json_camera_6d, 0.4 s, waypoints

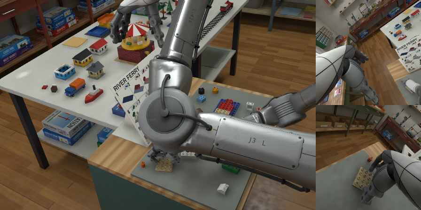R 26 225 1238, 6 79 61, -98 -7 19, 31, tips 14 18 123, 16 84 124, 7 47 80, -11 43 71. L -43 -173 828, 7 80 60, 90 21 -37, 104, tips 9 10 133, 25 -112 135, 6 -113 135, -11 -113 131. Base. Camera 957, -6 -80 -60
{"right": {"position": [0.026, 0.225, 1.238], "rotation": [-0.192, 0.604, -0.773, -0.979, -0.069, 0.190], "gripper": 0.031, "thumb": [0.014, 0.018, 0.123], "index": [0.016, 0.084, 0.124], "middle": [0.007, 0.047, 0.080], "ring": [-0.011, 0.043, 0.071]}, "left": {"position": [-0.043, -0.173, 0.828], "rotation": [0.421, -0.567, 0.708, 0.905, 0.207, -0.373], "gripper": 0.104, "thumb": [0.009, 0.010, 0.133], "index": [0.025, -0.112, 0.135], "middle": [0.006, -0.113, 0.135], "ring": [-0.011, -0.113, 0.131]}, "base": [0.000, 0.000, 0.000]}

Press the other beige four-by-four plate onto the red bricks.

{"right": {"position": [0.027, 0.233, 1.244], "rotation": [-0.192, 0.604, -0.774, -0.980, -0.070, 0.189], "gripper": 0.025, "thumb": [0.015, 0.023, 0.123], "index": [0.017, 0.078, 0.124], "middle": [0.007, 0.047, 0.081], "ring": [-0.011, 0.043, 0.071]}, "left": {"position": [-0.043, -0.173, 0.828], "rotation": [0.421, -0.567, 0.708, 0.905, 0.207, -0.372], "gripper": 0.104, "thumb": [0.009, 0.010, 0.133], "index": [0.025, -0.112, 0.135], "middle": [0.006, -0.113, 0.135], "ring": [-0.011, -0.113, 0.131]}, "base": [0.000, 0.000, 0.000]}
